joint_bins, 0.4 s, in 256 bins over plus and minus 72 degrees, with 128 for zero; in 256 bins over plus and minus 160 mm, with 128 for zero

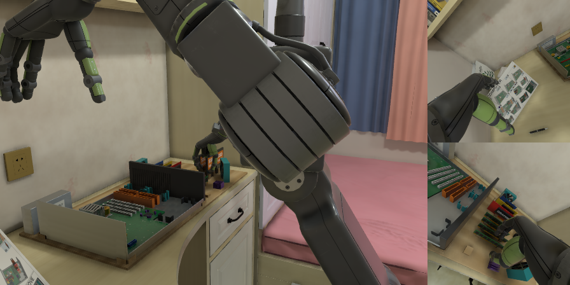R joints -41 63 19 129 32 -57 48, 337 -393 106, 0 1 -100, 98 -21 0, 38, tips 15 21 124, 23 73 125, 6 73 125, -10 40 66, -21 39 60. L joints 89 104 -40 120 104 -96 21, 284 429 473, 0 -2 -100, -100 0 0, 96, tips 15 12 123, 21 -106 124, 4 -106 125, -13 -107 122, -28 -104 102. Torso joints 457. Base. Camera -54 852 531, 27 -93 -25, -96 -28 -1

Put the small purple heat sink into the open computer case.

114 115 138 116 134 147 103 100 128 128 128 128 128 128 128 128 128 128 128 128 128 128 128 128 128 128 128 128 128 128 255 128 128 128 128 128 128 128 128 128 128 128 128 128 128 128 128 128 128 128
